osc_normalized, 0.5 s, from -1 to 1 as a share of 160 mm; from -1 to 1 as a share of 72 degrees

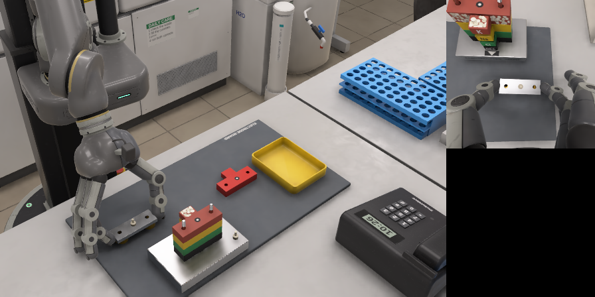R 596 -80 39, 53 3 -85, 11 -99 3, 79, tips 0 -53 176, 30 95 176, 0 49 178, -30 95 176. Base. Camera 1232 -297 769, -64 41 -65, 53 85 2

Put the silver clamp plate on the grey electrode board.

[0.000, -0.001, 0.007, 0.000, 0.000, 0.000, -0.17, 0.000, -0.089, 0.010, 0.000, 0.000, 0.000, 0.000, 0.123, 0.011, 0.000, 0.000, 0.000, 0.000, 0.000, 0.000]
